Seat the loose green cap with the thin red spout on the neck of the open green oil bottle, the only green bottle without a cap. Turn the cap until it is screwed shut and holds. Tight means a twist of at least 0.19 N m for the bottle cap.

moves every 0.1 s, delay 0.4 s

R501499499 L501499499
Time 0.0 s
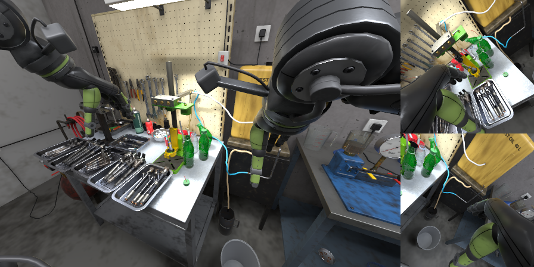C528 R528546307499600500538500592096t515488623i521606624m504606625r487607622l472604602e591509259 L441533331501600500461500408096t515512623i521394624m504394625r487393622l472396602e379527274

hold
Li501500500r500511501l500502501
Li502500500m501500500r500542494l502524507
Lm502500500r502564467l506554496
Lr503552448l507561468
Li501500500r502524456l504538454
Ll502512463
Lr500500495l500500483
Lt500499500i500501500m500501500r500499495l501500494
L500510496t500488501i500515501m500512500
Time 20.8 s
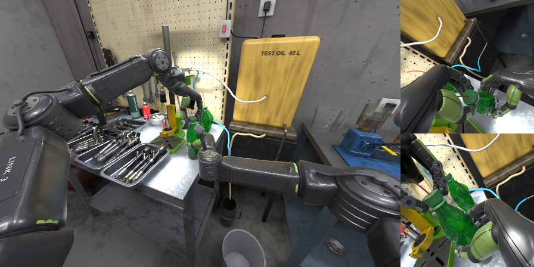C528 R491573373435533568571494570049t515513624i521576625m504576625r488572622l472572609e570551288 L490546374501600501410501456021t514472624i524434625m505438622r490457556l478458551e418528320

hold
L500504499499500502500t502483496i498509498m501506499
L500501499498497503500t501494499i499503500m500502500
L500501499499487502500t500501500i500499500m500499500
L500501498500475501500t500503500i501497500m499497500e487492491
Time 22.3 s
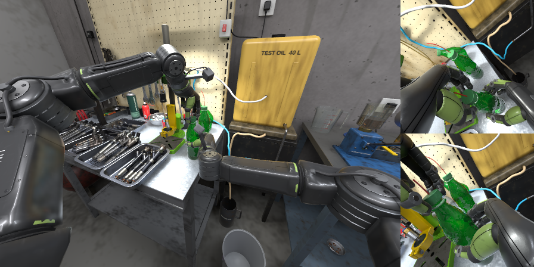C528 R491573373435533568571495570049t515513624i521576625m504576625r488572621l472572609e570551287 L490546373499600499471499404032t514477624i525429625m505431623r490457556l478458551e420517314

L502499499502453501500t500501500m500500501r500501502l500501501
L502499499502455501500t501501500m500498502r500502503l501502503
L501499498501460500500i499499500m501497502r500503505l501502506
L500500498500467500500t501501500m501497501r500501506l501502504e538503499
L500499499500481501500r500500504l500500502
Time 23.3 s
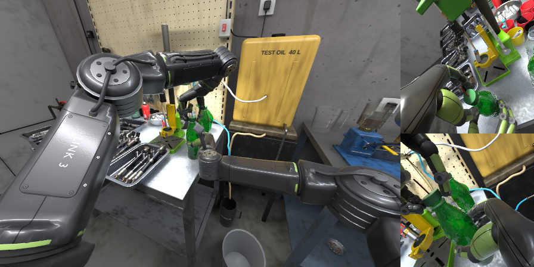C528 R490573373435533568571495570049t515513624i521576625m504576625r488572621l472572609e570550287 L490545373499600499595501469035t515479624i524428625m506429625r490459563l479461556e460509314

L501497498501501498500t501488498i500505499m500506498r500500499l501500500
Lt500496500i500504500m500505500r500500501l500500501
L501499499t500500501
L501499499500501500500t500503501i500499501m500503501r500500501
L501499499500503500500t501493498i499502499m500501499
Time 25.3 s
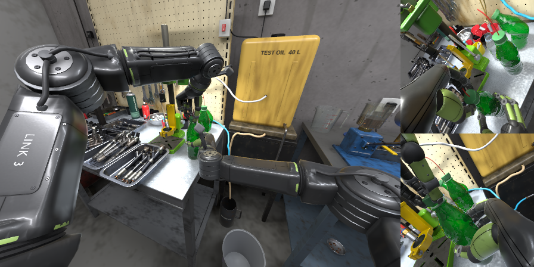C528 R491573373435533568571496570048t515513624i522576625m504576625r487572621l472572609e570550287 L490545373500600500560500420021t513471624i524433625m506436624r490459558l479459553e441506312

L500499499499522500500
L500499499499535500500e467507498
L500499499499545500500
L500499498499549500500t502480494i498512497
L500500499499550500500e465524503
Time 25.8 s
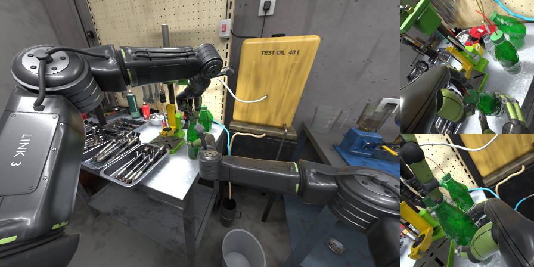C528 R491573373435533568571495570048t515513624i522576625m504576625r487572621l472572609e570550287 L490545373500600500553500415021t515471624i524432625m506437624r490458556l478459551e439506312

L501500499499550500500t502479493i498513497
L501500498499549500500t502478492i499514496m501509497
Rt500535492i498481496r501495499 L500500498499542500500t502475490i499516495m500510496
L500500499500533500500t501473490m500510496e498513507
L501500499500519500500i498517495
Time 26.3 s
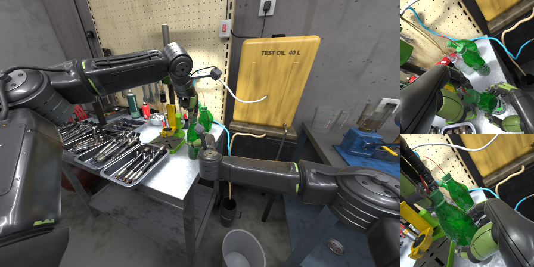C528 R491573373435533568571495570048t515513624i522576625m504576625r487572621l472572609e571551287 L490546373499600500475500403021t516471624i523432625m505437624r490457555l478458551e420514313

L501500498i498518495
L500500497499502501500t498475490
hold
hold
L501501498500506501500t496475490m501507497
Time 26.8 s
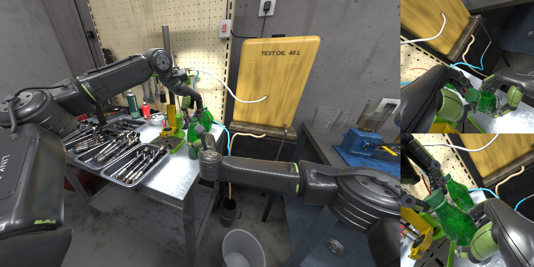C528 R491573373435533569571495570049t515512624i521576625m504575625r487571621l472572609e571551287 L490546373500600501420501440019t519470624i524431625m505439624r490457555l478458551e416524316

L501501498500512501500
L500501498499509501500
hold
L501501497500501501500
hold
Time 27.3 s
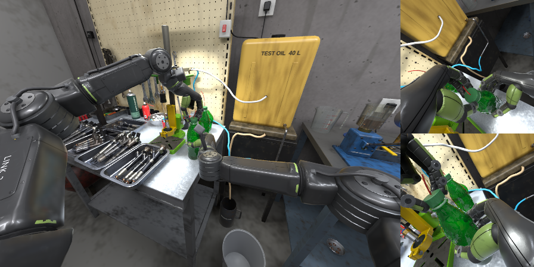C528 R491573373435533569572495570049t515512624i521575625m504575625r487571621l472572609e571551287 L490546373500600501417501444019t519469624i524431625m505439624r490457555l478458551e416524317

Lt495476490i498519494m500506498
L501501498499501501500
L500501498499503501500
L500501498500505501500
hold
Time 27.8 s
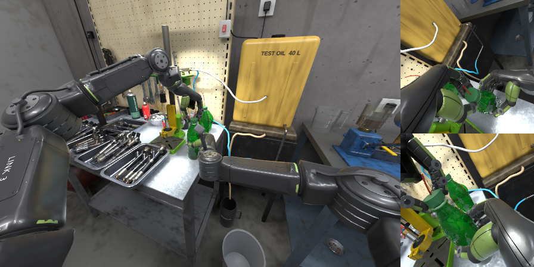C528 R491573373435533569572495570049t515512624i521575625m504575625r487571621l472572609e571551288 L490546373501600501413501450019t518469624i524431625m506440624r490457555l478458551e416525318

L501501498499502502500
hold
L501501497
L500501497500500501500t496481493i498514496m500504498
L500501497500497501500t499494498i499505499m500501499
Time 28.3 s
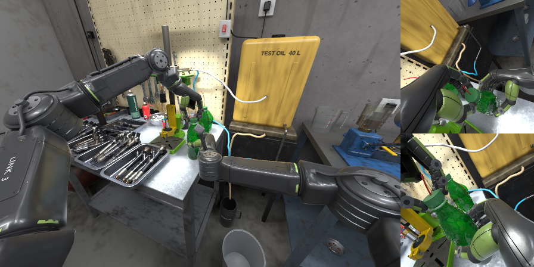C528 R491573373435533569572495570049t515512624i521575625m504575624r487571621l472572609e570551287 L490546374501600501411502454018t517469623i524431625m506440624r490457555l478458551e416526318

L500500498500493501500t500501500i500499500m500499500
L501500498500491501500t500503500i500497500m500497500
L501498498500492501500t500504500i501495500m500495500
L501490498500495501500t499518500i500483500m500481501r500502504l500502503
L501481497i500486500m501477501l500501503e507488497
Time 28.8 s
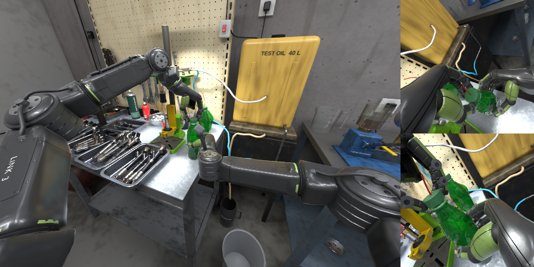C528 R491573373435533569572495570049t515512624i521575625m504575624r487571621l472572609e570551287 L490546373501600501412501452019t516470623i524431625m506440624r490457555l478458551e416526318

L503474493500499501500t499513501i499494500m501481501r500502507l501502506
R500499499 L505470488t499504500m500494500r500500504l501501503
R498495504e495507502 L507471484i500503500m500501501r500500503l501502504
R495491511e491511503 L508475482m500503500r500500502l501501503
R492492519 L507478483r500500502
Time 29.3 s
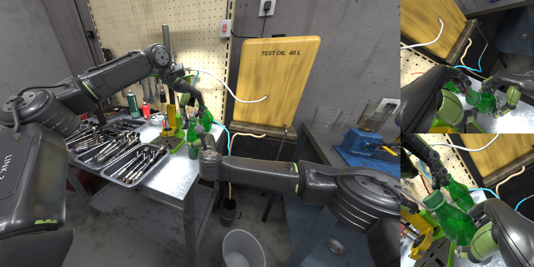C528 R491573373435533569571495570049t515512624i521576625m504575625r487571621l472572609e571551287 L490542373500600500418500443050t516484624i524416626m506422625r490458558l478459553e417522316

R490496523 L506481485m500501500r500500502
R491497523 L505486488r500500502l500500501
R492497520 L504490492
R493498517 L503494495r500501501
R494499514
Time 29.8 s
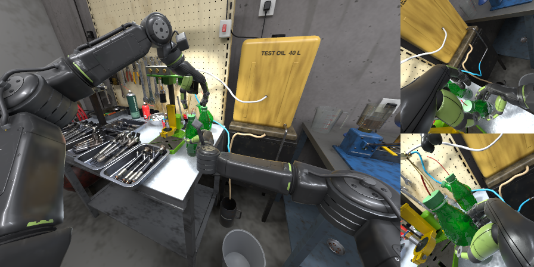C528 R489571378435533568571495570049t514512624i521575625m504575625r487572621l472572609e566554288 L493528365499600500418500443056t515488624i524418626m506417625r490459564l479461558e421516314

R497502509t502536492m500489498r501495499
R499505504
R500503501 L501499498
R501500499
hold
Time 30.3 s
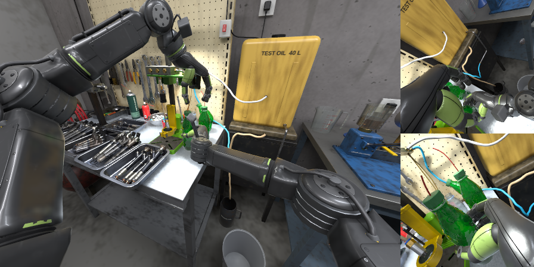C528 R484572390435533568571495570049t514512624i521575625m504575625r487572621l472572609e555555290 L495524362499600500418500443056t515488624i524418626m506418625r490460566l479461559e422513313

hold
Rt501527495i499485497m500492498r501496499
Rt500509499i500495499m500497499r500499500
Rt500499500i500501500m500501500r500501500l500501500
Rt500497500i500503500m500503500r500503500l500504500
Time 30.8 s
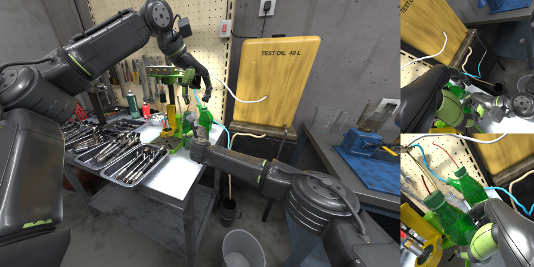C528 R484573391435533569571495570049t515512624i521576625m504576625r488572621l472572609e554556290 L495524362499600500418500443056t515488624i524418626m506418625r490460566l479461559e422513313

Rt500496500i500505500m500505500r500505500l500506500
R502498497t500488499i500516500m500515500r500518500l500518499
R509494490t500486499i500519499m500517499r500518501l500518498
R518490481t500492500i500512500m500512500r500516500
R525487473t500499500i500502500
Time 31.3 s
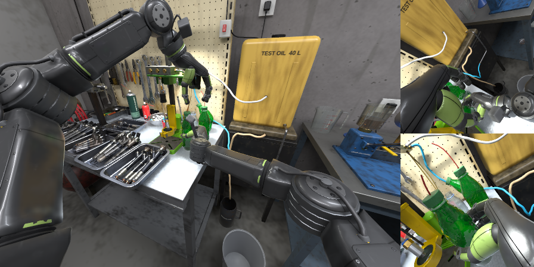C528 R484573391435533569571495570055t515509624i521578625m504578625r488573622l472574609e554556290 L495524362499600500418500443056t515488624i524418626m506418625r490460566l479461559e422513313

R527485471t500503500
R526485472t500503500
R522488475m500499500
R517490481
R512492487
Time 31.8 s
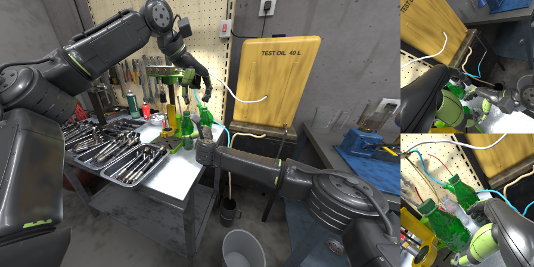C528 R490570384435533569571495570084t515497624i521596625m504595625r487594622l472593607e565554289 L495524362499600500418500443056t515488624i524418626m506418625r490460566l479461559e422513313

R506496493
R502498497
hold
hold
hold
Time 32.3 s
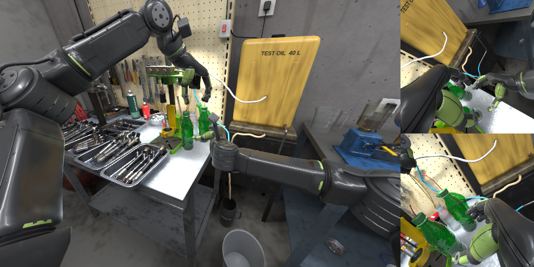C528 R501565373435533569571495570080t515499624i521594625m504594625r487595622l472594607e579550284 L495524362499600500418500443056t515488624i524418626m506418625r490460566l479461559e422514313

hold
hold
hold
hold
hold
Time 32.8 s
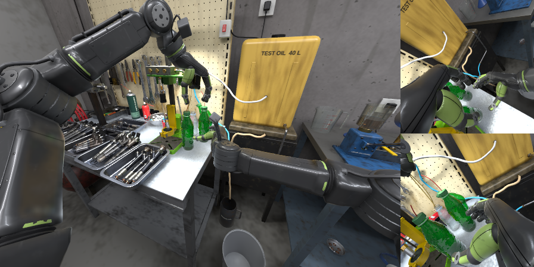C528 R501564372435533569571495570080t515499624i521594625m504594625r487595622l472594607e580550284 L495524362499600500418500443056t515488624i524418626m506418625r490460566l479461559e422514313

hold
hold
hold
hold
hold
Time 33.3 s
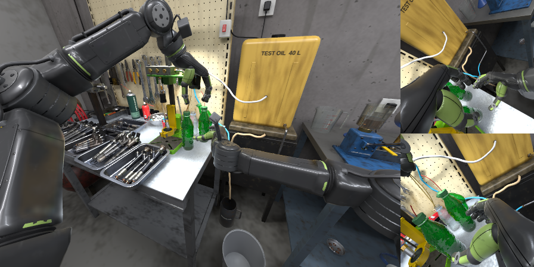C528 R501564372435533569571495570080t515499624i521594625m504594625r487595622l472594607e580550284 L495524362499600500418500443056t515488624i524418626m506418625r490460566l479461559e422514313

hold
hold
hold
hold
hold
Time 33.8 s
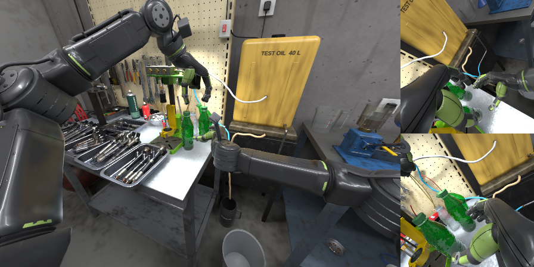C528 R501564372435533569571495570080t515499624i521594625m504594625r487595622l472594607e580550284 L495524362499600500418500443056t515488624i524418626m506418625r490460566l479461559e422514313

hold
hold
hold
hold
hold
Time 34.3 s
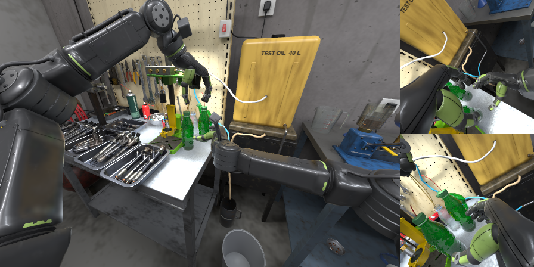C528 R501564372435533569571495570080t515499624i521594625m504594625r487595622l472594607e580550284 L495524362499600500418500443056t515488624i524418626m506418625r490460566l479461559e422514313

done
